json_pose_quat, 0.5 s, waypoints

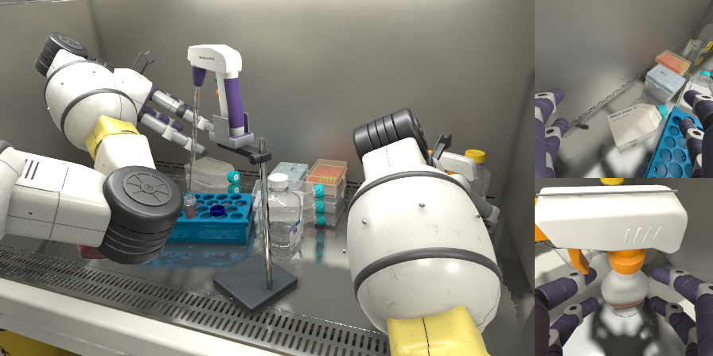R 999 7 73, 69 7 -72, 10 -99 1, 94, tips 30 -59 235, 29 60 235, -29 59 235, -29 -60 235. L 737 592 219, 79 -14 -60, -18 -98 -1, 202, tips 29 117 235, 29 -117 234, -29 -117 234, -29 117 234. Camera 322 -328 501, 53 74 -41, 80 -60 -5
{"right": {"position": [0.999, 0.007, 0.073], "rotation": [0.016, -0.925, -0.049, -0.376], "gripper": 0.094, "thumb": [0.030, -0.059, 0.235], "index": [0.029, 0.060, 0.235], "middle": [-0.029, 0.059, 0.235], "ring": [-0.029, -0.060, 0.235]}, "left": {"position": [0.737, 0.592, 0.219], "rotation": [0.036, 0.891, -0.084, 0.446], "gripper": 0.202, "thumb": [0.029, 0.117, 0.235], "index": [0.029, -0.117, 0.234], "middle": [-0.029, -0.117, 0.234], "ring": [-0.029, 0.117, 0.234]}}

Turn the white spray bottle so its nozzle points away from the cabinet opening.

{"right": {"position": [1.000, 0.004, 0.074], "rotation": [0.095, -0.900, -0.220, -0.363], "ring": [-0.029, -0.061, 0.235]}, "left": {"rotation": [0.035, 0.891, -0.084, 0.445]}}
